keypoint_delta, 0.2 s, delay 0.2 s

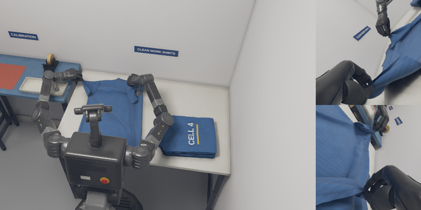R -112 1558 1508, 5 90 44, -94 -11 32, 0, tips 16 49 120, 20 61 126, 4 50 122, -13 52 122, -27 53 109. L -491 1557 1551, 42 81 41, -82 53 -20, 0, tips 17 -47 121, 21 -59 126, 4 -54 124, -12 -51 122, -28 -53 109. Base. Camera 2444, 3 76 65, 100 -4 0

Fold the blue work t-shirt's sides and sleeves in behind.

R433491511529494498531496503t502517491i500480492m500499499r500501500 L499500500t501479489i499519492m500506497r500500500 B500500500
